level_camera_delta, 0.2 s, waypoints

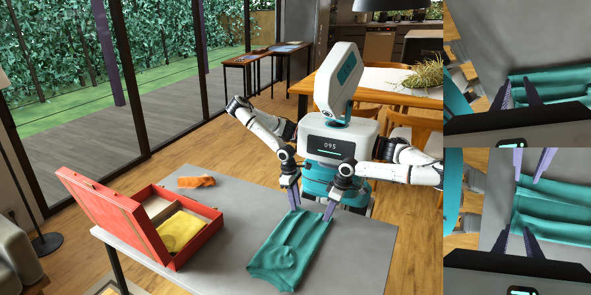R 275 857 1090, 17 98 -12, -56 0 -83, 36. L 392 857 1006, -18 98 11, -55 0 -83, 36. Base. Camera 1672, -3 45 89, 100 7 0

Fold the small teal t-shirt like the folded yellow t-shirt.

R500510498 L499509501500500500500
